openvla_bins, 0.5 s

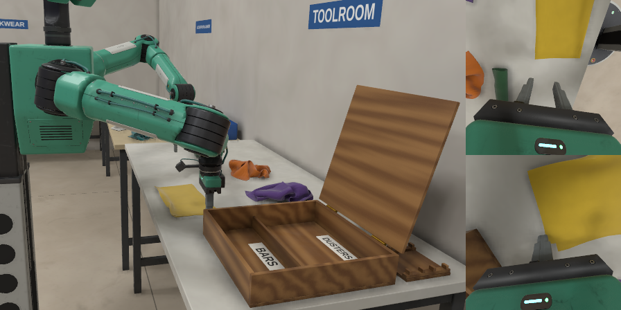R -74 174 1397, -3 97 24, -26 -24 94, 0. L -190 -24 1687, -3 97 24, -97 3 -25, 42. Base. Camera 1378, 4 -97 -24

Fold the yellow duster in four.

131 131 131 128 128 128 0 128 128 128 128 128 128 97 128 128 128
